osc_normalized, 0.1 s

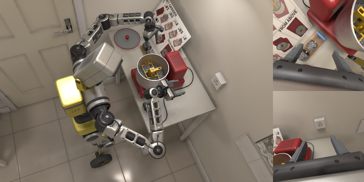R 520 -173 332, 94 3 -34, 3 -100 0, 70. L 567 257 212, 16 -25 -95, -89 -45 -3, 88. Base. Camera -37 -620 1491, 24 39 -89, 92 -39 7

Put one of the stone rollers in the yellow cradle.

[0.000, 0.000, 0.000, 0.000, 0.000, 0.000, -0.27, 0.028, 0.040, -0.149, -0.020, 0.010, -0.181, -0.61, 0.000, 0.000, 0.000]
